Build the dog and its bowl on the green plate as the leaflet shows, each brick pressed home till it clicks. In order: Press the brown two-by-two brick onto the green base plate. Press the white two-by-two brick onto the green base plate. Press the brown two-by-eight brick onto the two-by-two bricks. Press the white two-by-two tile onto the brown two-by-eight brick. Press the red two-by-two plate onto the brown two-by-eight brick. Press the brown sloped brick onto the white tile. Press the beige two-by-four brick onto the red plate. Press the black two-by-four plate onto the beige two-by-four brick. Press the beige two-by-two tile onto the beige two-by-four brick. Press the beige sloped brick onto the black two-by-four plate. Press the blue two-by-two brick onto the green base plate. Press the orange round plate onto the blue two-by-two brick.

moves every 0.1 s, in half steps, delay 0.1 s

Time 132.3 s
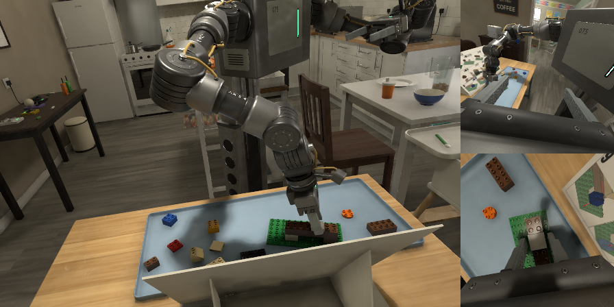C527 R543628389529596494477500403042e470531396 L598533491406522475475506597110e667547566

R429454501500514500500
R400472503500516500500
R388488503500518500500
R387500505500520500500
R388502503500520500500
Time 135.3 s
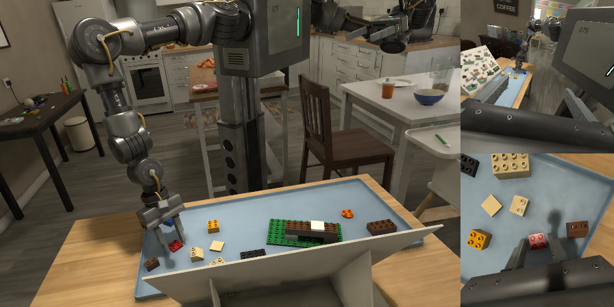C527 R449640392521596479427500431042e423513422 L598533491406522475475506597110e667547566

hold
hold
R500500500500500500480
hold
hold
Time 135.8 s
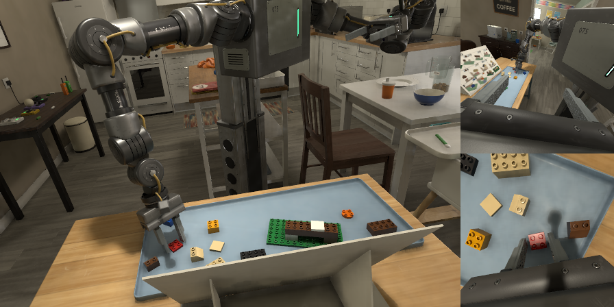C527 R449640393520596479427500431042e423513421 L598533491406522475475506597110e667547566

hold
hold
hold
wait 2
R503470500500498500500
R511442500500494500500
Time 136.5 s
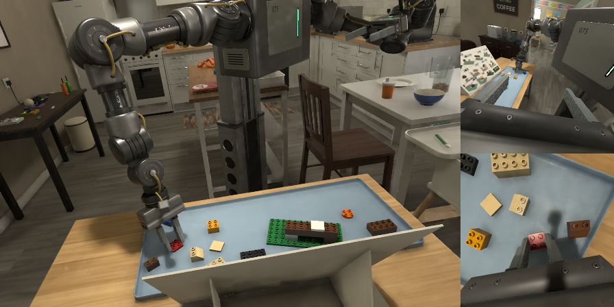C527 R449640393520596479427500431031e423513421 L598533491406522475475506597110e667547566

R537426499500488497500
R566430500501484496500
R592448500501480496500
R607470498503478494500
R613486498501476493500
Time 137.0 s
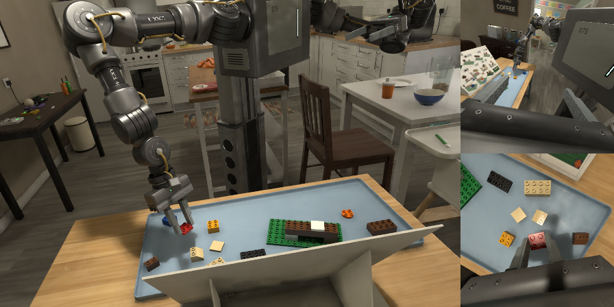C527 R464624393525595482437502423031e419506426 L598533491406522475475506597110e667547566

R613490498501476493500
R612490499501476493500
R612488499500476494500
R613490501501476496500
R613490501503476494500
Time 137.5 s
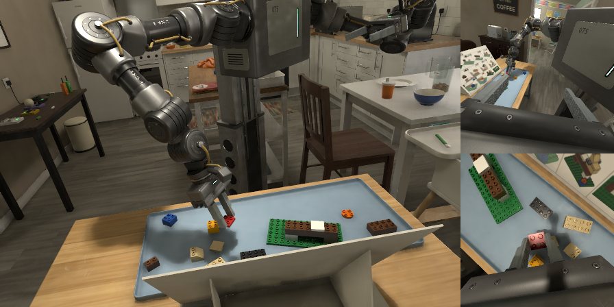C527 R492621392534594489455506411031e428514416 L598533491406522475475506597110e667547566

R612490499503478494500
R612492499503478494500
R610500501501480496500
R602510501501482496500
R569524500500486497500e560528469
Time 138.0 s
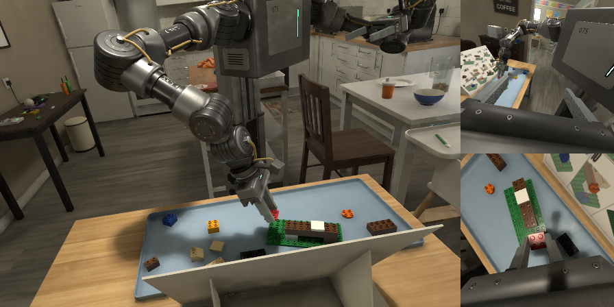C527 R520620392539592498473509404031e444524405 L598533491406522475475506597110e667547566

R534530499501492499500
R508522500
hold
R496502501
hold
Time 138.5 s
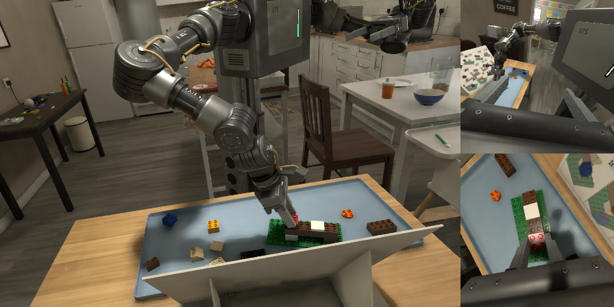C527 R527625392540592501478510403031e449526403 L598533491406522475475506597110e667547566

hold
R499506501
R496512501
R496514501
R500508500
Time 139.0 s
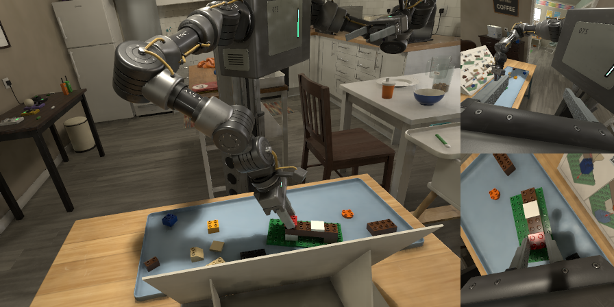C527 R527627392540592501478510403031e449527403 L598533491406522475475506597110e667547566

R504504501
R506502503
R504502504
R504502504499500501500
R504502504497500506500
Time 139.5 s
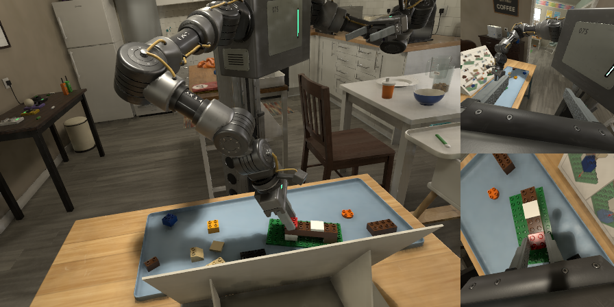C527 R527628393540592500477510403031e450527403 L598533491406522475475506597110e667547566

R503502503493500510500
R504504501490500516500
R503504500489500517500
R501504501492500511500
R500506500
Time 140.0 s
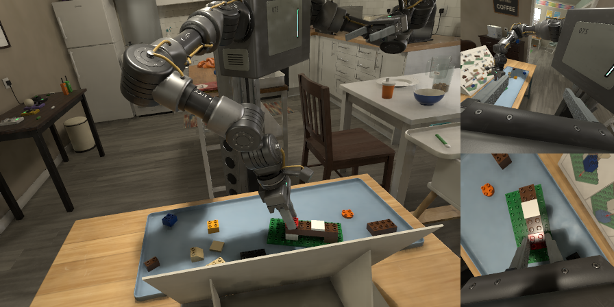C527 R528628393530595494477501403031e455528401 L598533491406522475475506597110e667547566

R500512500
R500518500
R500518500
hold
R500508500
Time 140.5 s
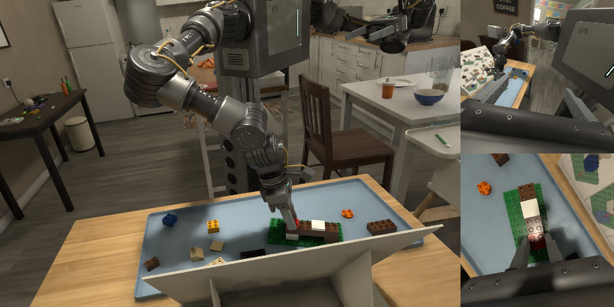C527 R528629393529595493477500403031e455529401 L598533491406522475475506597110e667547566

R499502501
hold
hold
R500502500
hold
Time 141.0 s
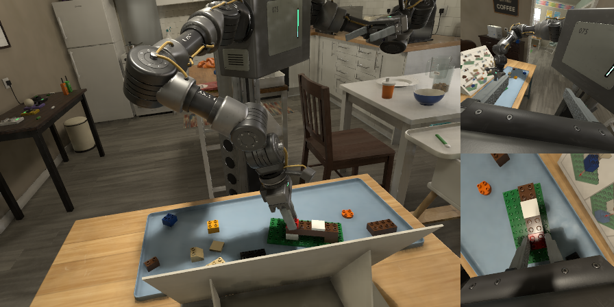C527 R528629393529595493477500403031e455529401 L598533491406522475475506597110e667547566

hold
R500502500501498501511
hold
hold
hold
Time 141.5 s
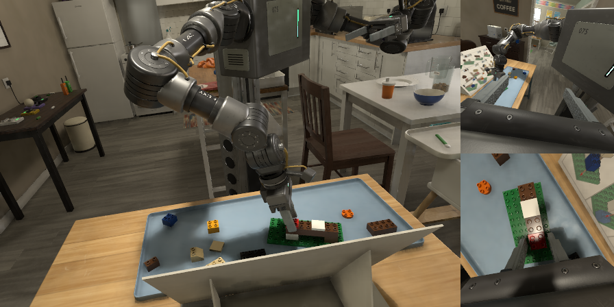C527 R528629393529596493477500403042e456529401 L598533491406522475475506597110e667547566

R496484499500502500500
R489458497500504500500
R466446495500508500500
R432452490500514500500
R405470483500520500500
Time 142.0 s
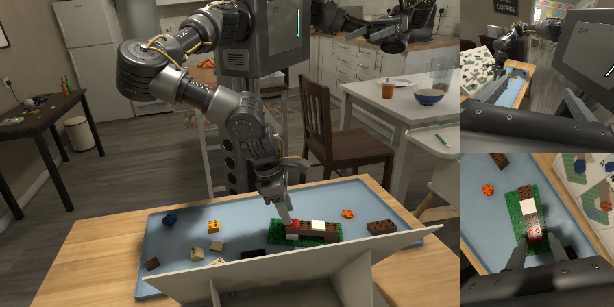C527 R524621392528596492474500404042e451526402 L598533491406522475475506597110e667547566

R394486481500522500500
R391498481500522500500
R391502481499524499500
R392502479499524499500
R391502481499524499500
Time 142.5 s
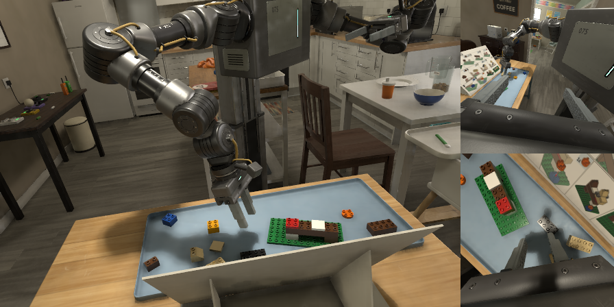C527 R494619387527595486453500412042e429515415 L598533491406522475475506597110e667547566

R391502481500524500500
R388502481500524500500e456472543
R391502481499524499500e461476543
R391502481499524499500e463478542
R389500482500524500500e472478534
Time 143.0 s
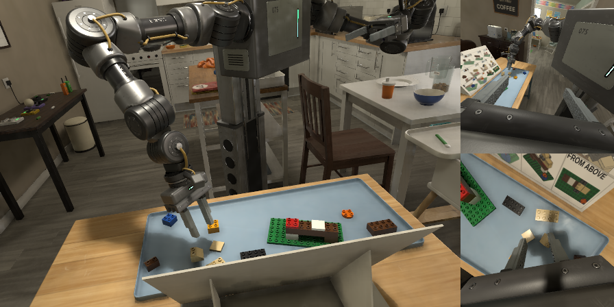C527 R466620382524595480436500423042e419508426 L598533491406522475475506597110e667547566

R391500481500524500500e478480529
R392508482500522500500e485490521
R394514481499520499500
R412526485500518500500
R448536491500512500500
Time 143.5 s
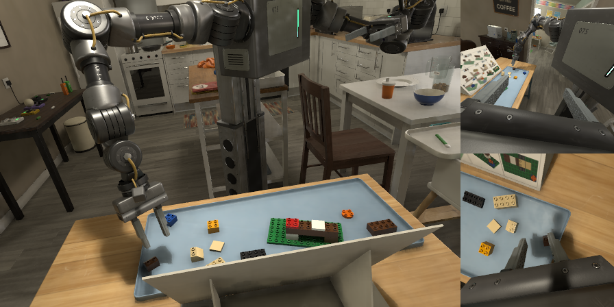C527 R439622378520595476422500437042e415505431 L598533491406522475475506597110e667547566

R479534496
R493518499499502501500
hold
hold
hold
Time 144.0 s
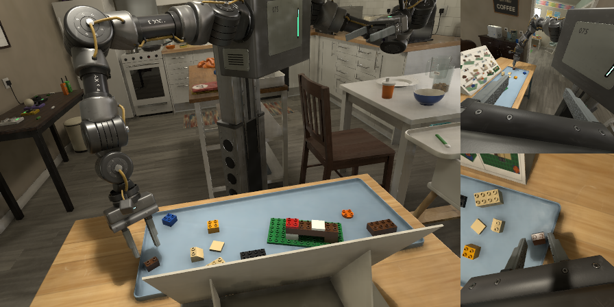C527 R437627377519595475421500439042e417507428 L598533491406522475475506597110e667547566

R500522500500502500500
R501544499500504500500
R503550500
R501538499
R501520501
